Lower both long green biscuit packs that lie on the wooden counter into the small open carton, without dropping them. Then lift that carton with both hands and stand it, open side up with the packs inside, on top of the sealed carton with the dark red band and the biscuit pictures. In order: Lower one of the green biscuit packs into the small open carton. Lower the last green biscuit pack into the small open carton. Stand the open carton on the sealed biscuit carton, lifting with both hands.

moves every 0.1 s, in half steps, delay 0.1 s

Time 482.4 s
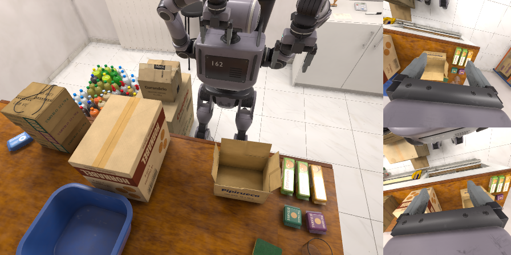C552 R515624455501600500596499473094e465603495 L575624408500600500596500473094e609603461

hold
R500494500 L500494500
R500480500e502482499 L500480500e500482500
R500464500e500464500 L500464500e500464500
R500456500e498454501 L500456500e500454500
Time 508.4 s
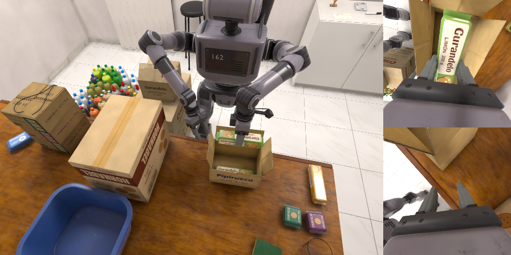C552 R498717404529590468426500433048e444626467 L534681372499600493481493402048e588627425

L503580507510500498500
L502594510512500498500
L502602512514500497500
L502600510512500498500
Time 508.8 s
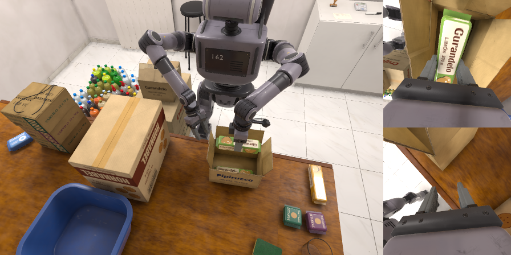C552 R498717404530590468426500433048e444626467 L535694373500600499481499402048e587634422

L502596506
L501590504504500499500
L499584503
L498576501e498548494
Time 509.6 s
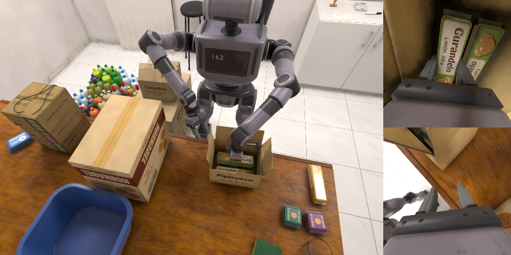C552 R498717404529590468426500433048e444626467 L535731375502600507481507402048e585654417

L500516500
hold
hold
L500502500500500500510
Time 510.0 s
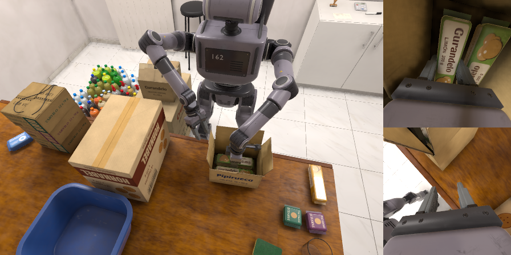C552 R498717404529590468426500433048e444626467 L535735375502600507481507402048e584656417

L500502500500500500505
hold
hold
L500486500
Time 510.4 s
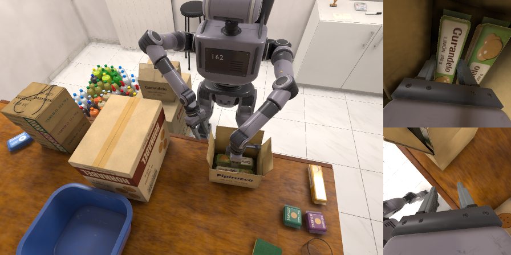C552 R498717404530590468426500433048e444626467 L535735375502600507481507402052e584656417

L500464500
L501438497498500501500
L500422494496500501500
L496408491494500502500
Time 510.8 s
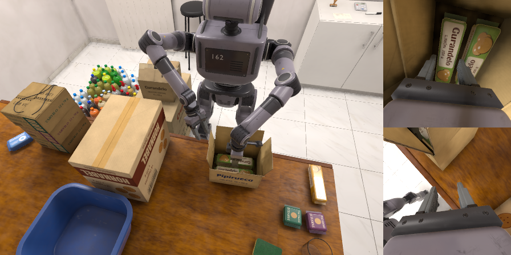C552 R498717404530590468426500433048e444626467 L535726375501600506481506402053e585652417

L496398489493500503500
L498392488492500501500
L498390488492500501500
L505396485491502504500
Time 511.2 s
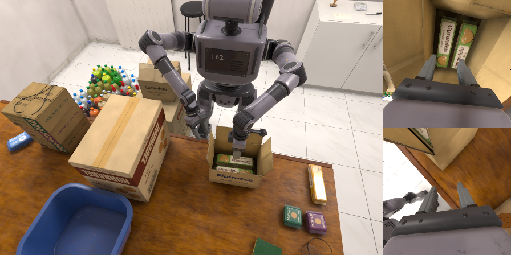C552 R498717404530590468426500433048e444626467 L534704372500600500481500402053e588641419

L519404482490506508500
L544426481489514515500
L574458481486524525500
L591482481486530531500
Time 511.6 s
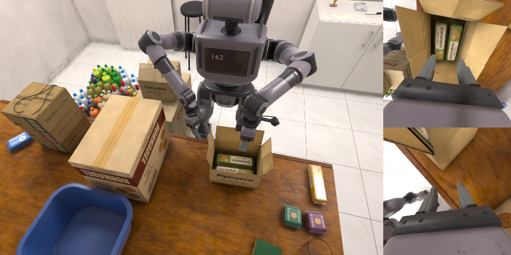C552 R498717404530590468426500433048e444626467 L541686369492599492475490404053e595631422

L599490480487532533500e643514521
L600494482487532533500
L599494484486534531500
L594502482484534536500
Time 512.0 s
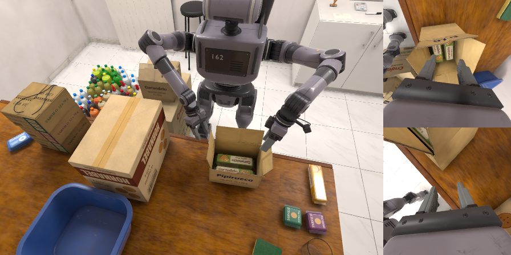C552 R498717404530590468426500433048e444626467 L561684366466593487457472414053e624634426

L583516482480534544500
R497502486 L560538484479530551500
R495506463e486542486 L529558487476526556500
R492512445499498498500 L501574487476522560500
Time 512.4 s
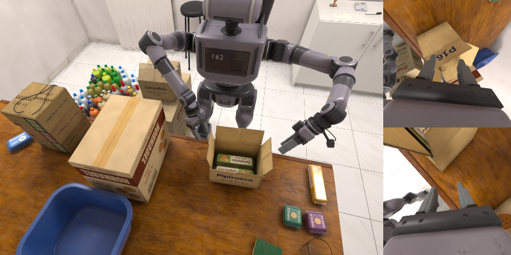C552 R498717403529590467426500433048e443627467 L576688363439578485452449429053e644648434

R491516437 L483582489474518561500
R492514434497496499500 L479584491475512559500
R494514434497496499500 L480580493478508555500
R495512436 L475572497482504543500
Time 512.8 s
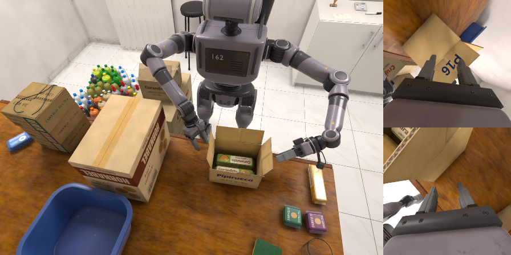C552 R497720389531589467428500431048e443639462 L574706361409537484476418448053e648667436

R496510439499498498500 L470560501490498523500
R500506444 L470548505495494510500
R505502451497500499500 L470540505497490503500
R506500466 L476530505500492500500
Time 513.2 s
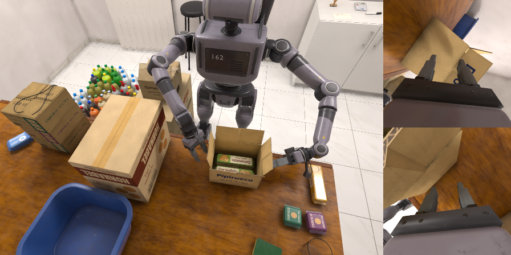C552 R497721376533589467429500430048e448650456 L568718361404521480490411455053e643681435

R504500483 L488514502
hold
L500500500
hold
R503500497 L496500501
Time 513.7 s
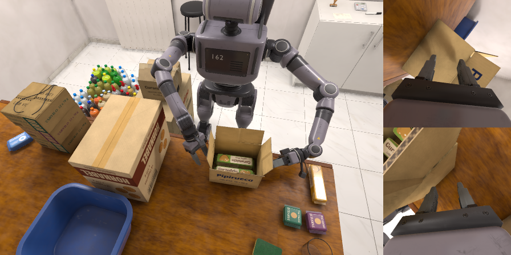C552 R498722373533588466429500430048e452653454 L565721361405521478491412454053e643683435

R514500492 L484498504
R524500489 L477498507
R525502488 L475500507
R522502492 L477500507
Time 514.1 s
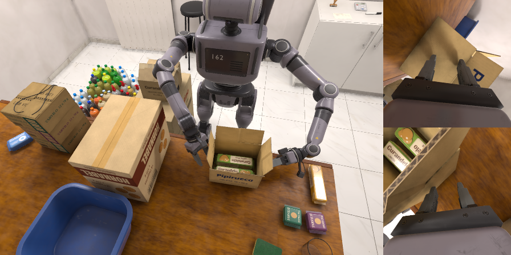C552 R500721371533588466429500430048e455653453 L563721362405521478491412454053e642683435

R524502495501500497500 L475500507
R525502497 L474500505503502503500
L475500507
R525502499 L473500508
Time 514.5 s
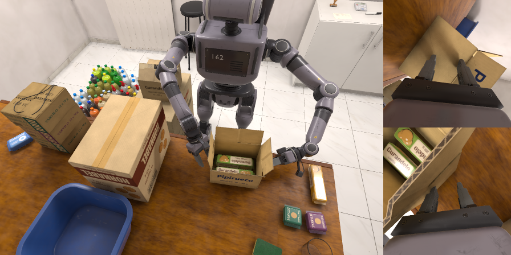C552 R501721370531589467428499430047e457654453 L562721362405522476491412454052e643683435

R528502500
L473500508
hold
hold
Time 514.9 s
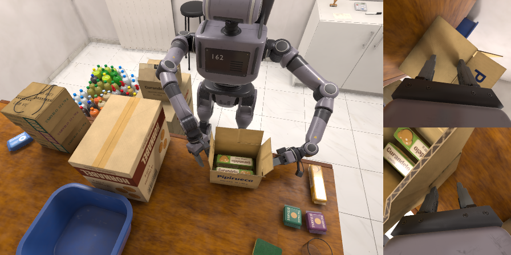C552 R501721370531589467428499430046e458654453 L562721362405522476491412454052e643683435

R525484499 L471480507
R523462498 L468456506
R522432496 L468428506
R521416499 L466414506
R516406498 L462404506500504504500
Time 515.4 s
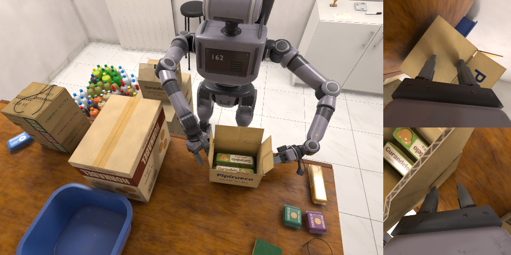C552 R500715369530590467428498430046e458651453 L561714361406523476491412453053e644679435

R508404499 L453402507
R501404502496500491500 L447400512
R491408505494502489500 L439404514
R482412509492504486500 L427410517499502503500
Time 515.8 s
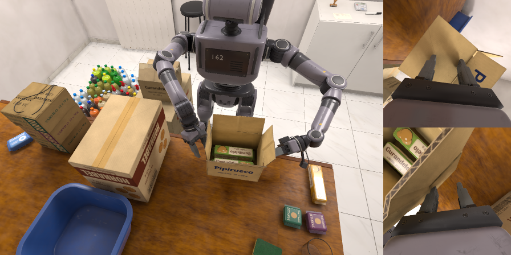C552 R497696369530589466428498431046e456642455 L557695360405523476491412453053e646671434

R475418514490504485500 L420414520
R470420516487506483500 L417416523
R470420516487506483500e453466539 L417416523501504502500
R470422516488504485500 L415418524501502502500
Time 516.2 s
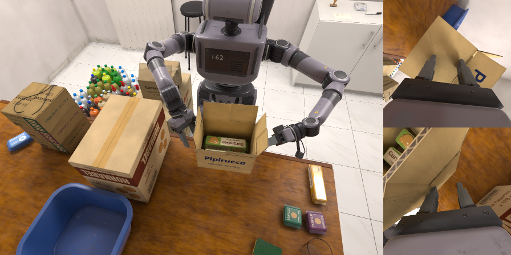C552 R486679371533585459425498434046e445635462 L547678362406523476491412454053e643663431

R470422516488504485500 L415420524501502502500
R468422516488504485500 L416420525501502502500e455442478
R468422516488504485500 L415418524e450438480
R463426516486506486500 L413422524501502502500
